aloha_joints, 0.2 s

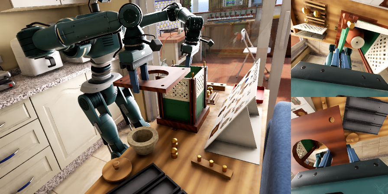R joints 100 57 -91 87 -85 98 -149, 500 -342 315, 0 0 -100, -1 -100 0, 44. L joints 99 17 -106 73 -69 87 -128, 502 74 243, -19 1 -98, -1 -100 0, 5. Torso joints 441. Base. Camera 826 -792 536, -52 74 -43, 85 52 -12
[1.731, 0.292, -1.843, 1.268, -1.206, 1.524, -2.232, 0.04, 1.746, 0.989, -1.593, 1.521, -1.479, 1.702, -2.595, 0.40, 0.441, 0.000, 0.000, 0.000]

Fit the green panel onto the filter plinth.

[1.651, 0.282, -1.869, 1.256, -1.260, 1.450, -2.238, 0.00, 1.747, 0.991, -1.590, 1.520, -1.474, 1.702, -2.597, 0.31, 0.441, 0.000, 0.000, 0.000]
